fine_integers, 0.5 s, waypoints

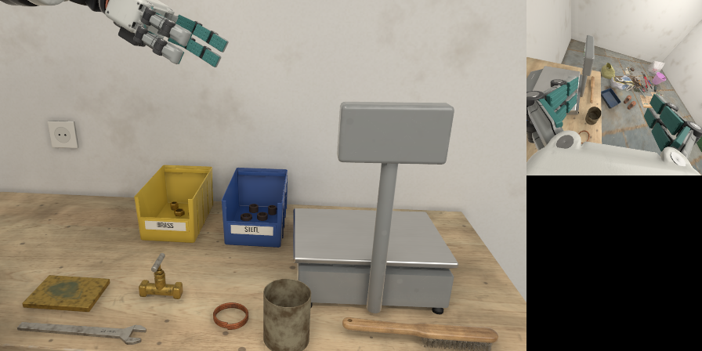R 376 359 502, 86 -26 -44, -22 -96 16, 120. Camera 537 -330 573, -10 93 -36, 99 10 0
37605,35867,50234,24689,-1529,14986,11988

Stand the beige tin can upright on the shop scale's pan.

46133,30587,34338,28046,-3153,11350,11988
